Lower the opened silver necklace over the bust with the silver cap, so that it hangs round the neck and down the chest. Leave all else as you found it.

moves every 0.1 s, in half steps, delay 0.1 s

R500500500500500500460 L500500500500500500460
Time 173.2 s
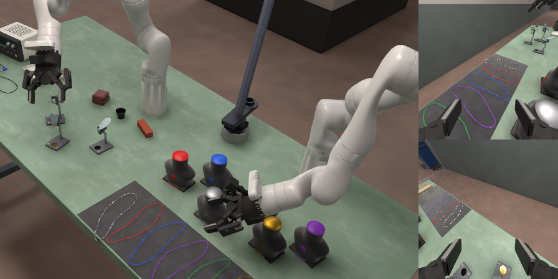C539 R396706535507567426402517507085e440591585 L521727450416553510512500599086e613610450

R504502493504500501460 L496502499502496497460
R515506481509500501460 L490502501504488493460
R528510461513500502460 L477504502508482488460e461476527
R543516442518500502461 L466506501508478484470e439470539
R552518431519502503500 L458506501509476482500
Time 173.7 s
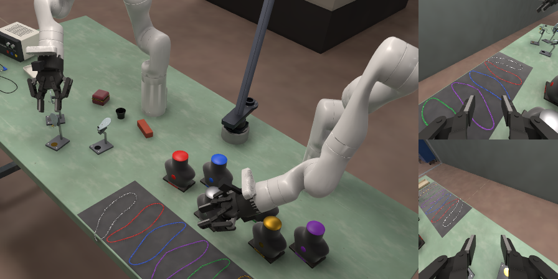C539 R402709526506574433402516508026e447589584 L516728451420560503500494600041e605606455

R555518431519502503500 L460506503508476484500
R554518432519500503500 L461506501508476484500
R549518432517500504500 L463506502508476484500
R548520434517502504500e542506461 L463506502507478486500
R549522436517502504500e553514441 L465508503507478486500
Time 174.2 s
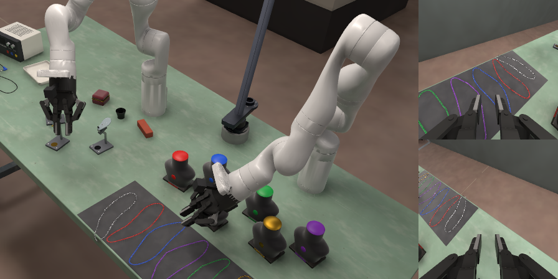C539 R417714507504585447401512511024e459589577 L505731451430571493476487596024e591601465

R549524436517500504500e560522430 L463508502507478486500
R549528436518500502500e560528427 L462508504508478484500
R551536433518500502500e556536425 L460512503508476484500
R550544430519500503500 L457514503509476482500
R552556431519500503500 L458518501510474480500
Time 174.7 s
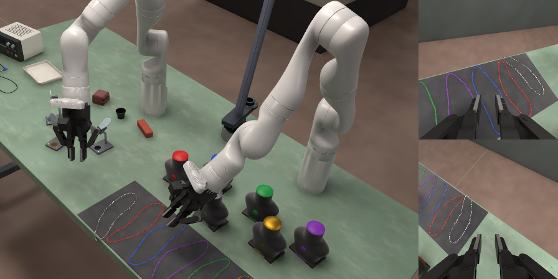C539 R430723489502593463401508513024e475598556 L494734452444582486454484587024e577601473

R551564433519500503500 L458522501509472479500
R547572440522500503500 L461528505508472481500
R543572445521500501500e550582416 L465528503509474482500
R534564455519502503500 L471526500510474480500
R526552464519502503500 L476520501509474482500
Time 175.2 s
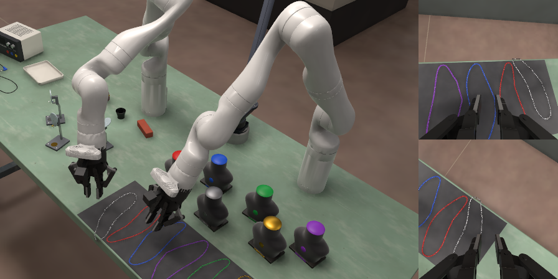C539 R443742473500598482401502515024e489619533 L484741452464592483431486571024e559606479

R516536475516500501500 L483516503507478486500
R510524485510500499500 L491512499505486489500
R504508493504500501500 L497504498
L500502500501498498500
R501500498
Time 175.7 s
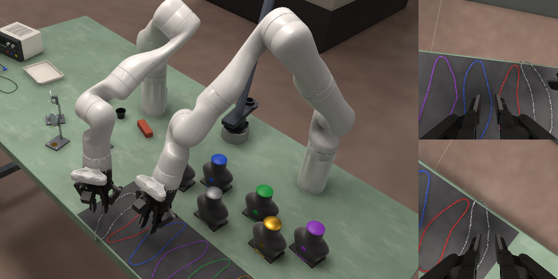C539 R445747470498600492401500515024e492627527 L481744453474595484422489561024e553609480

hold
R500500500
R499512502 L500500500502490494500
R499528502 L502500501506480487500
R499538504 L501500503511476483500
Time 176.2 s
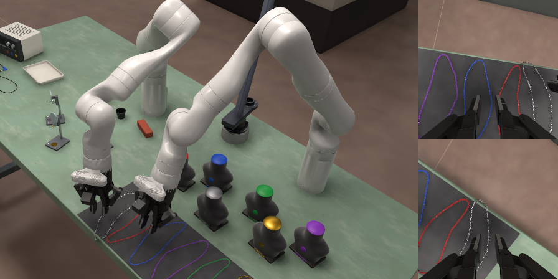C539 R445750470499600491401500515024e491629526 L481743453479596484417491555024e551610481

R499534504 L504502498512472482500
R499526504 L502502501510474480500
R499516502 L500500500508478484500
L500500500507486490500
R500506500
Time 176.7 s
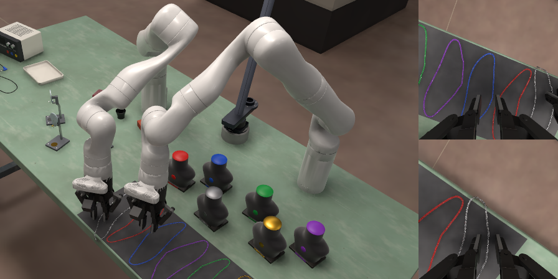C539 R445756470499600491401500515024e491631524 L482743453496599490407500536024e544616481

hold
R500506500500500500490
R500506500500500500490 L500500500
R500506500500500500490
R502508501500500500493
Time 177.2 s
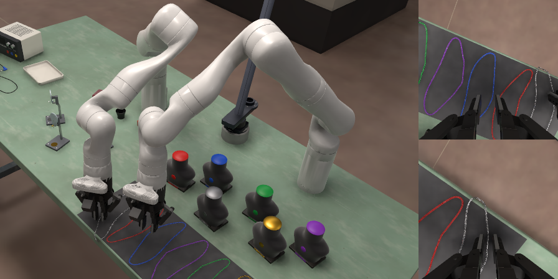C539 R445756470499600491401500515014e490631524 L482744453497599490406500535024e544617480

R502506501500500500493
hold
R502506501500500500495
hold
R502506501500498500500
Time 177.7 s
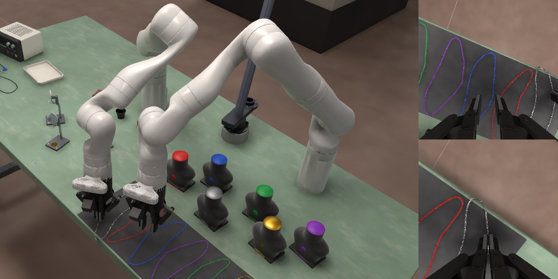C539 R445756470499600491401500515001e490631524 L482744453496599490406500535024e544617480

R499496504493492500500 L491500503
R493484510484486499500 L480502509
R481470518479482499500 L463504516
R474464526478480497500e413418556 L451506520
R470474531481480497500e391426558 L444506523
